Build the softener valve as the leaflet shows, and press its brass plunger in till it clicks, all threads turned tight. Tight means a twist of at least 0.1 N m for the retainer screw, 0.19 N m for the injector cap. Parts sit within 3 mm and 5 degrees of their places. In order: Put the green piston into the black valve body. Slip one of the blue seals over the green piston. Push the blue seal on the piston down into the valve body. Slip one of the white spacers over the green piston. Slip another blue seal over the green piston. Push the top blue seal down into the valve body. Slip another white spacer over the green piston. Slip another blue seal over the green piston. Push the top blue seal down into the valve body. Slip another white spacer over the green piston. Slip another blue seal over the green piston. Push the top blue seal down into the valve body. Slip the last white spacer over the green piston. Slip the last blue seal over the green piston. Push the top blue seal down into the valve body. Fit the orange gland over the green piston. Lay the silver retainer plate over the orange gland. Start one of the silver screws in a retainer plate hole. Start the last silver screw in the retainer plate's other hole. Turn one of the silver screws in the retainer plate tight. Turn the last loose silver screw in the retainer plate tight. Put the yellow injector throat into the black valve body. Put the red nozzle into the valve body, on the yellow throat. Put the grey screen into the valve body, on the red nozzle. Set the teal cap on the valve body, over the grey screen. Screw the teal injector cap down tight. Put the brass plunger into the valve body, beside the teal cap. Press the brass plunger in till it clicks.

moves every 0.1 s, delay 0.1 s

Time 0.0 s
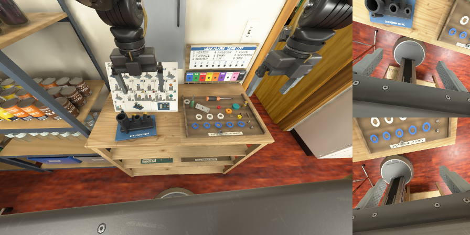C553 R575567327500600500600500509110e615480279 L472567328500600500600500509110e431471280 E495552

hold
R500497500 L500497500
R500490500e500491500 L500491500e500491500
R500482500e500482500 L500482500e500482500
R500475500e499476499 L500475499e500476499
R500474499e499476498 L499473499e500476498
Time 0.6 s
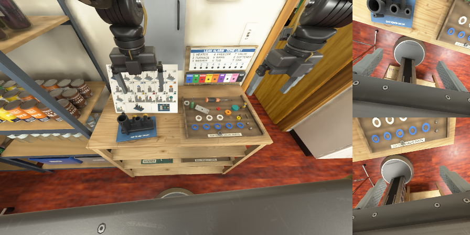C553 R575566327500600500600500509110e615481278 L472566328500600500600500509110e431472279 E495552

R500474499e499477499 L500474500e500477498
R499478499e500478500 L500478500e500478500
R500480500e500479501 L500481500e500479501
R500486500e501482504 L500486500e500481504
hold
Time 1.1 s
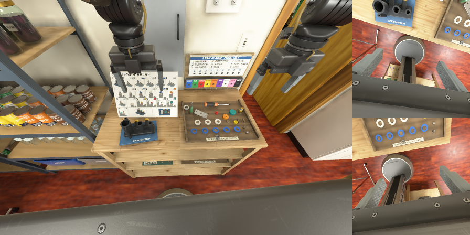C553 R575566327500600500600500509110e615481278 L472565328500600500600500509110e431471279 E495552

hold
hold
hold
hold
R500499500
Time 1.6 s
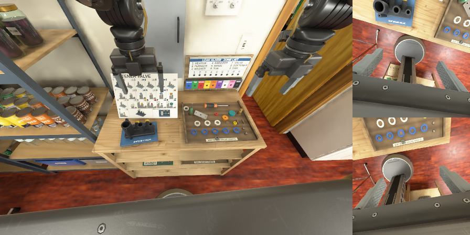C553 R575567327500600500600500509110e615480279 L472567328500600500600500509110e431471280 E495552

L493500499500498501500
L473503497498493503500
L446508492496487505500e468503501
L427512485494483507500e456506501
L432512481493484507500e460507500
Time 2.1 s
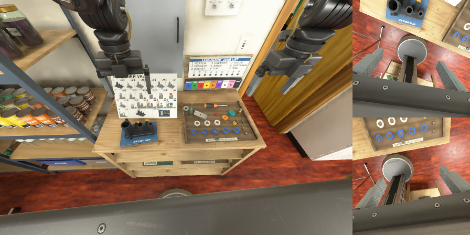C553 R575567327500600500600500509110e614480279 L457569326495600496597506522110e424471279 E495552

L456508486495489505500
L483503493
hold
hold
hold
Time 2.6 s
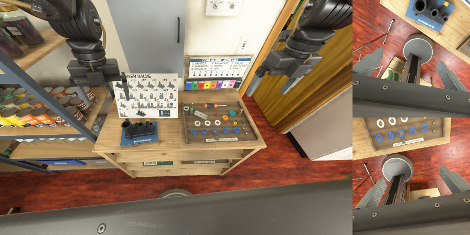C553 R575567327500600500600500509110e615480279 L442572321491599490593512534110e413473279 E495552

hold
L498500500
L499500500
L499499500
hold
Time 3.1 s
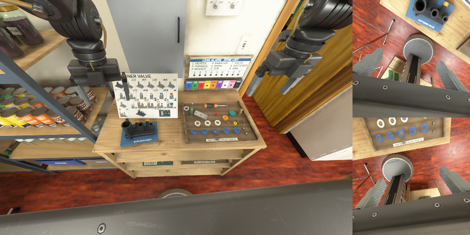C553 R575567327500600500600500509110e615480279 L442572321491599490593512534110e414473279 E495552

hold
hold
hold
B500500502
B500500510
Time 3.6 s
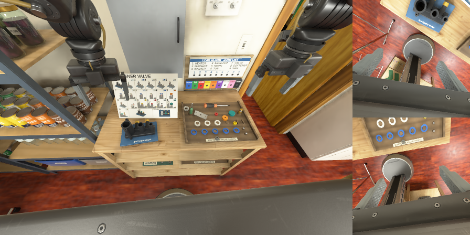C553 R575567327500600500600500509110e615480279 L442571321490599490593513534110e414473279 E495552

B500500524
R499500500 B500500539
L497501499 B500500550
R496499501 B500500560
B500500568
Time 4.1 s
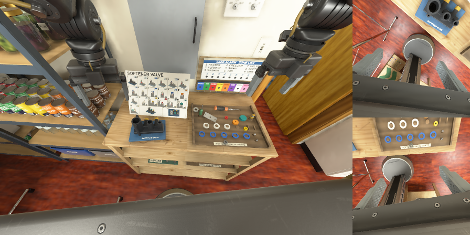C553 R575567327500600500600500509110e616480276 L442571321490599489593513534110e415473281 E495552

R498499500 B500500572
B500500574
L500499499 B500500574
B500500571
B500500566
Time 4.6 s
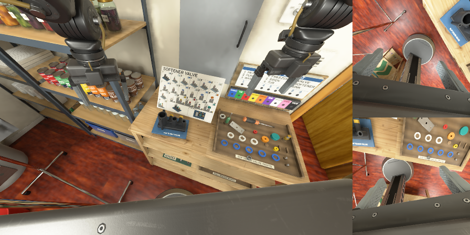C553 R575567327500600500600500509110e616480276 L441571321490599490593513534110e415473281 E495552

L500500500 B500500556
R501500499 B500500545
B500500533
R503500499 B500500519
L502500500
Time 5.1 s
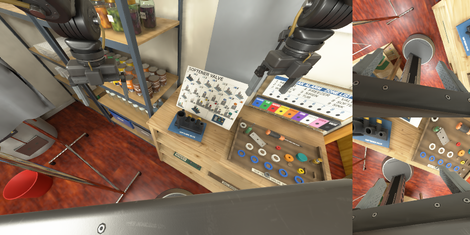C553 R575567327500600500600500509110e615480278 L442571321491599490593512534110e414473279 E495552

R502500499
L502500500
hold
hold
L499500500
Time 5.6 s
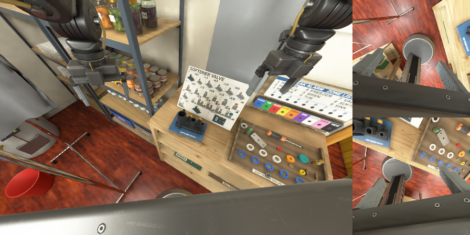C553 R575567327500600500600500509110e615480279 L442572321490599490593513534110e413473279 E495552

hold
hold
hold
E487496
E464490
E443484
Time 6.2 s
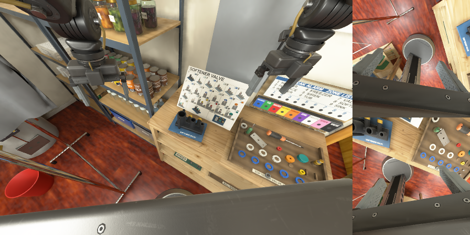C552 R574567327500600500599500510110e614480280 L441572321490599489593513535110e413473278 E494552

E440483
E458488
hold
hold
hold
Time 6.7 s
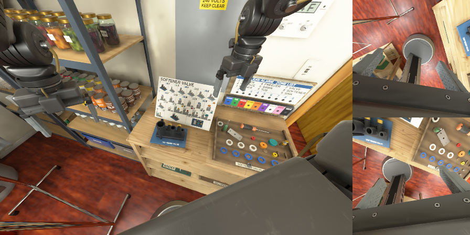C548 R549568342500600500594500534110e599482305 L421573303493599488582513556110e404475255 E480548

hold
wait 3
R501499500
R504498502501501500500
R508497503501502501500
R513497505502502502500
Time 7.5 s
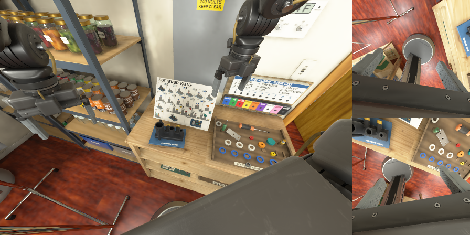C548 R549568342500600501594500534110e599482305 L420573302493599487581513557110e404475254 E480548

R518496506503503502500e514501488
R522494507503503502500e515500485
R525494507503504503500e519502483
R529494508504505503500e523505482
R533495508504505504500e525507480
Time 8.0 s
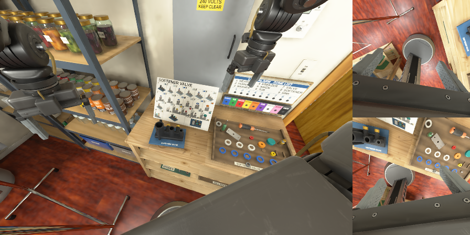C548 R559566346495600506596503528110e607483299 L420573302493599487581513557110e404475254 E480548

R537496507504505504500e527509478
R539499505504505505500e529513478
R540502503504505505500e531517477
R541505502504505506500e532521477
R541509501503505506500e531524478
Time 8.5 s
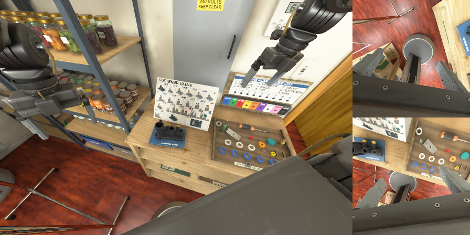C548 R579565349487598513597510520110e622489288 L420573302493599487581513557110e404475254 E480548

R539515499503504507500e531528479
R537521498502502507500e530532481
R533525498502501508500e528536484
R528530497501500508500e526539487
R521535497501499508500e524543492
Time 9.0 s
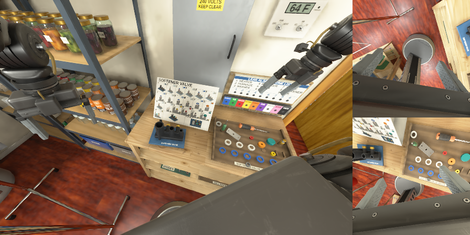C548 R598575349474595518596524516110e638505278 L420573302494599487581513557110e404475254 E480548

R514538498501497507500e521545497
R506541499500494507500e517545502
R499543500500492507500e513545506
R492544501500490506500e509546512
R485542503500489505500e505544518
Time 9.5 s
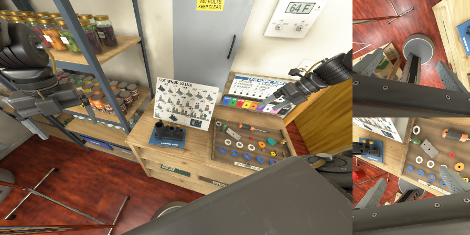C548 R602596348459590516589537526110e649528277 L420573302493599487581513557110e404475254 E480548

R480540504500487504500e501539522
R475538505501485503500e497535526
R472535506501483502500e493530530
R470530508502482500500e489524534
R472527507503482499500
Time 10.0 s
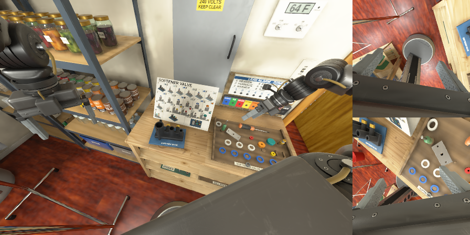C548 R590615351451587504577541549110e648548289 L420573302493599488581513557110e404474254 E480548

R473522508503481497500e486516532
R475518508504481496500e483508534 Le499500501
R478513511505481495500e482500533
R482510511505480493500e481494532
R486507511505481492500e480492530
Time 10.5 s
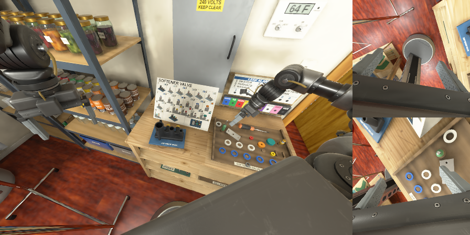C548 R578626355456590494558533575110e640555305 L420574302493599487581513557110e403475254 E480548

R492503512505483491500e481487526
R496500512505484491500e482484523
R500496513505485490500e483482521
R504495512505486490500e482481518
R506493513505487490500e484479515
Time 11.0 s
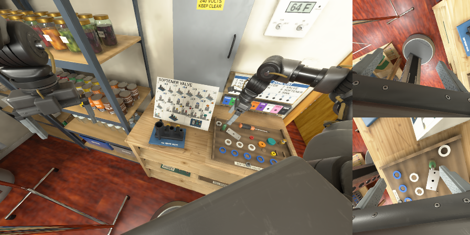C548 R575626362474596492537518591110e630547319 L420573302493599488581513557110e404475254 E480548

R508492513505489490500e485478512
R509490512504491491500e486480510
R511489511504492491500e489482507
R511489510504493492500e490482505
R510490509503494493500e491484504
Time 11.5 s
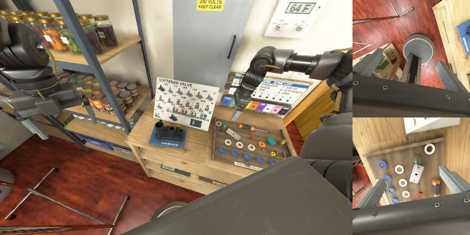C548 R580621368491600496521505598110e623537325 L420573302493599487581513557110e404475254 E480548

R509491508502495494500e493488503
R507492506502496495500e495490502
R506494504e496492501
R503496502501499498500
R502498501
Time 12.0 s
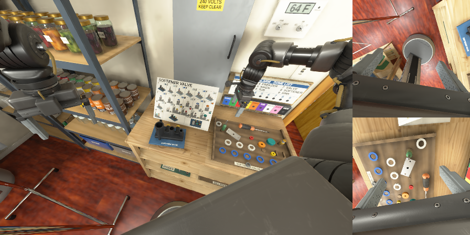C548 R584617372499600500515501599110e620530326 L420573302493599487581513557110e404475254 E480548

hold
hold
R499504500500499500460
R499508500500499500460
R500516499500500500460
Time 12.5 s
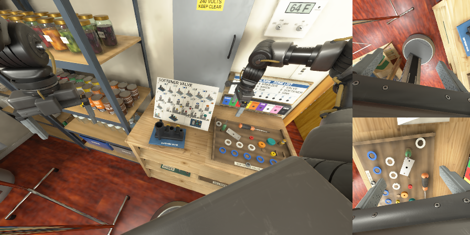C548 R584618372500600500514500599110e620530326 L420573302493599487581513557110e404475254 E480548

R500522500500500500460
R500526500500500500460
R500525501500500500460
R500522500500500500460e501515503
R499517500
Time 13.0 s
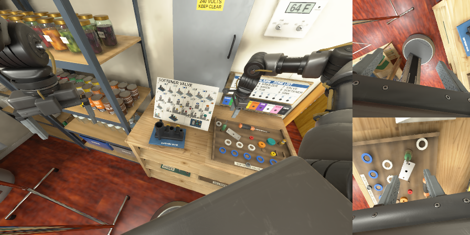C548 R584630372500600500514500599043e619535328 L420573302493599487581513557110e404475254 E480548

R500511499
R500506500
R500503500
hold
hold
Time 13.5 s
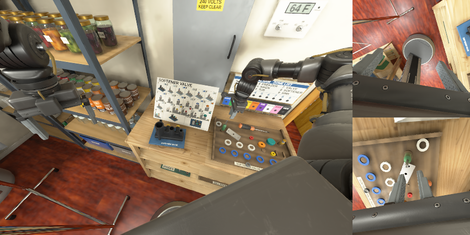C548 R584634372500600500514500599024e619539329 L420573302493599487581513557110e404475254 E480548

hold
R497502498500500500494
R495506497
R492512496
R491517496e498516504
R494519497e499516503
R498518498
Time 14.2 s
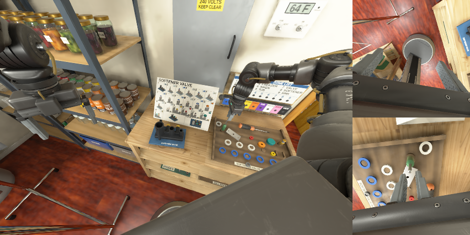C548 R581639371500600500514500599018e618543331 L420573302493599487581513557110e404475254 E480548

R500515499
R500511500
R500507500
R499505500
hold
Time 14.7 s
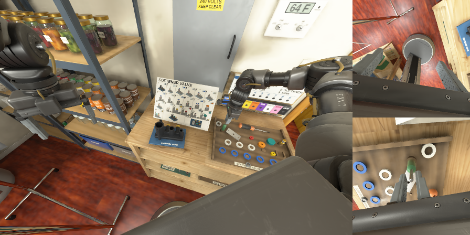C548 R580646370500600500514500599018e617547332 L420573302493599487581513557110e404475254 E480548

hold
hold
R500499500500500500482
hold
R500500500
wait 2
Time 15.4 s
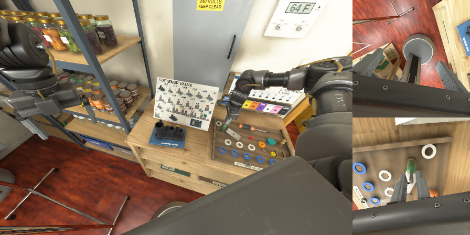C548 R580646370500600500514500599018e616547332 L420573302493599487581513557110e404475254 E480548

hold
hold
hold
R500498500
R500494500
R499487499
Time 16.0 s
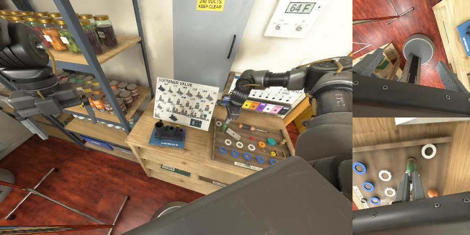C548 R580646370500600500514500599007e616547332 L420573302493599487581513557110e404475254 E480548

R496478498
R487472495
R473470490
R461470486
R453472484
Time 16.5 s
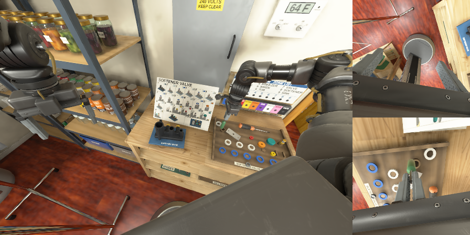C548 R573634368500600500514500599007e616542331 L420573302493599487581513557110e403475254 E480548

R450474483
R449475481e468475515
R450476481e465472514
R450476483e461477514
R448479485e458482514
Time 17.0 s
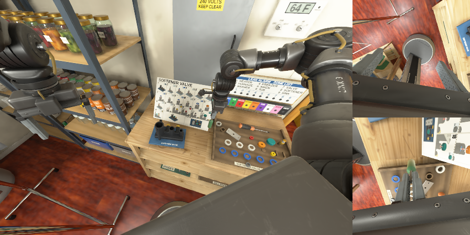C548 R547621358500600500514500599007e602532338 L420573302493599487581513557110e404475254 E480548

R446482488e452474511
R444486492e448477510
R443489496e447485509
R442492500
R443496504
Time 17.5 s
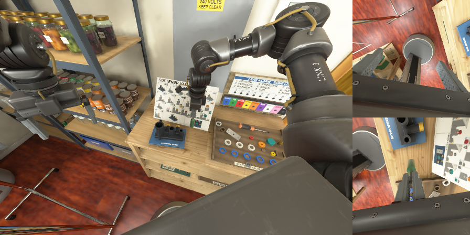C548 R519613354500600500514500599007e577521344 L420573302493599487581513557110e404475254 E480548

R444498506
R446500507
R451500507
R457500506e457501496
R463499504
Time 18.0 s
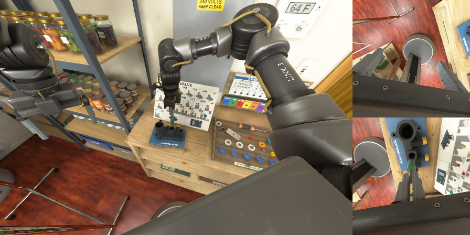C548 R491612357500600499514501599007e550522346 L420573302493599487581513557110e404475254 E480548

R469499504
R476500503
R481500503
R484502503
R486504502
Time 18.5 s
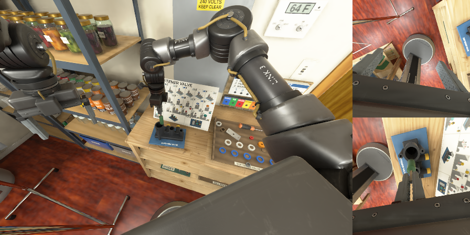C548 R477612358500600500514500599007e535523343 L420573302493599487581513557110e404475254 E480548

R489505501
R494505501
R499504501
hold
hold
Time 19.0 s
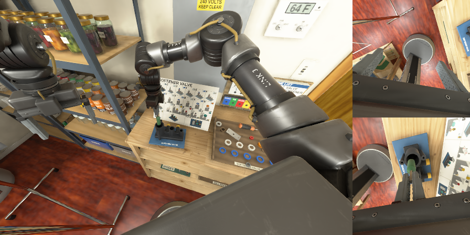C548 R474615359500600500514500599007e530525342 L420573302493599487581513557110e404475254 E480548

R500499499
hold
hold
hold
hold
hold
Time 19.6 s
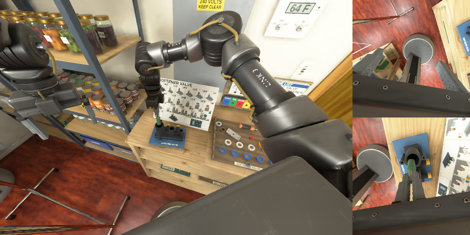C548 R473615359500600500514500599007e530525342 L420573302493599487581513557110e404475254 E480548

R500500500
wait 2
R500503501
R500508502
R500516503
R499523503
R499527502500501500500
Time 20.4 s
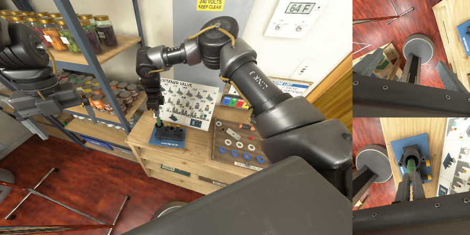C548 R473620360500600500514500599007e529528343 L420573302493599487581513557110e404475254 E480548

R500528500e495516502
R500526500
R500522500
R500517500
R501514499
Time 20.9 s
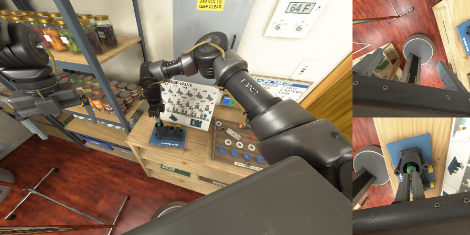C548 R473633360500600500515500599007e527537344 L420573302493599487581513557110e404475254 E480548

R501509499
R500505500
R500502500
hold
hold
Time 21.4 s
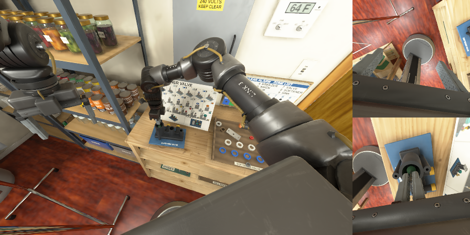C548 R473637360500600500515500599007e526540345 L420573302493599487581513557110e404475254 E480548

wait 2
R500500500
R500501500
R500503500
R500503500
R500503500
R500503500
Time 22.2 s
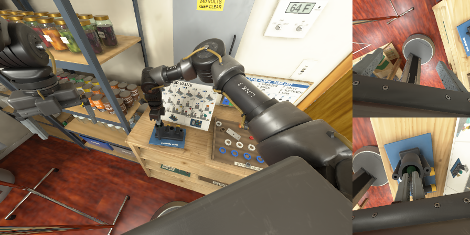C548 R473638360500600500515500599007e526541345 L420573302493599487581513557110e404475254 E480548

R500504499
R500504499
R500503499
R500501500
hold
hold
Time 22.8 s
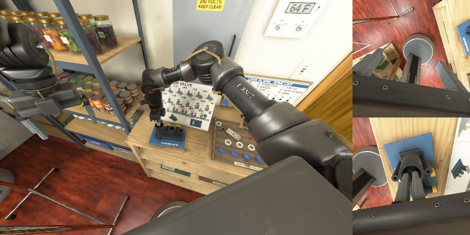C548 R473639360500600500515500599007e526542345 L420573302493599488581513557110e404475254 E480548

R500501500500500500511
hold
hold
hold
R500498500
R500494500
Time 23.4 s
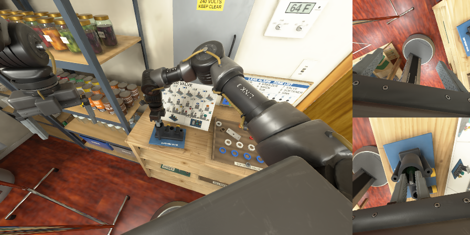C548 R473640360500600500515500599018e526542345 L420573302493599487581513557110e404475254 E480548

R500487500
R501479500
R512477498
R531482496
R546491494e544484509
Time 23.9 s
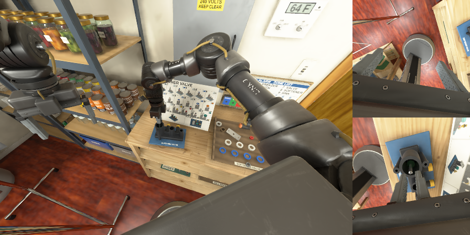C548 R477631360500600500514500599018e529537345 L420573302494599487581512557110e404475254 E480548

R554497493e552490509
R557501492e554494507
R557502492
R556503491500500499532
R556503490
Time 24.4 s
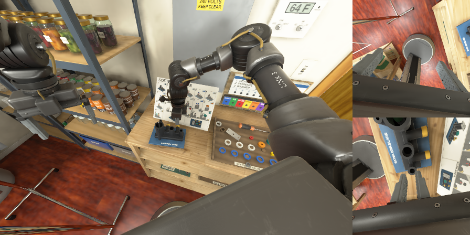C548 R504631356500600500515500599018e555532349 L420573302493599487581513557110e404475254 E480548

R555505489
R555509487e552503493
R554514484e550506491
R551516482e549511489
R548519480e549523488
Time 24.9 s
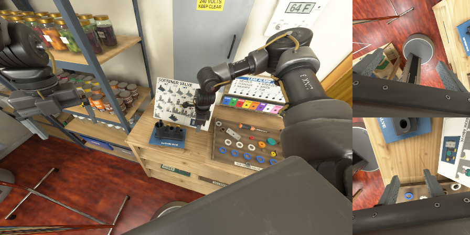C548 R532635350500600500515500599050e582534347 L420573302493599487581513557110e403475254 E480548

R547523477
R545525477500500500500
R542524478e542525480
R539522479e541526477 Le501500499
R534519481
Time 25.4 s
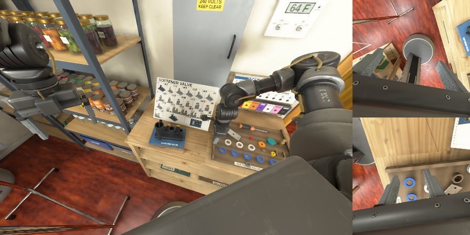C548 R556647338500600500514500599050e606546338 L420573302493599487581513557110e404475254 E480548

R527515485
R521513488
R516509491
R510506494
R506503497
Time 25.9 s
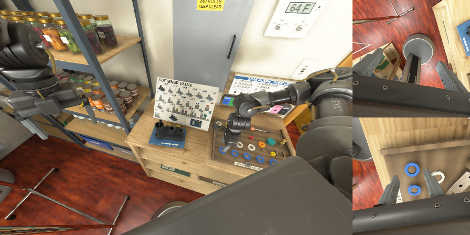C548 R568654332500600500515500599050e620553329 L420573302493599487581513557110e404475254 E480548

hold
hold
hold
R500505501
R501511501
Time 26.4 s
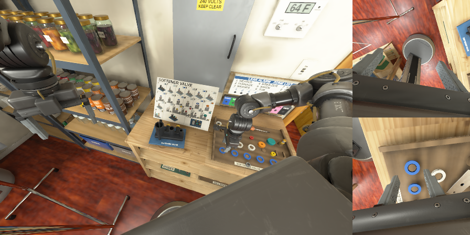C548 R569654331500600500515500599050e621554328 L420573302493599487581513557110e404475254 E480548

R502519501e500515499
R502523501e501519498
R502522501e500516499
R500516500e497510501
R499511500e497505502
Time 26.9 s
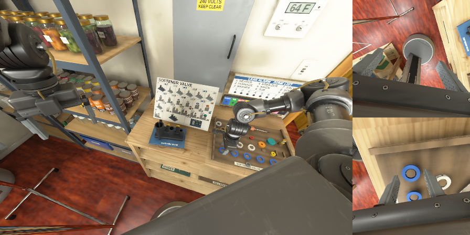C548 R570664332500600500515500599050e621561328 L420573302493599487581513557110e404475254 E480548

R499507500
hold
hold
R500500500
hold
hold
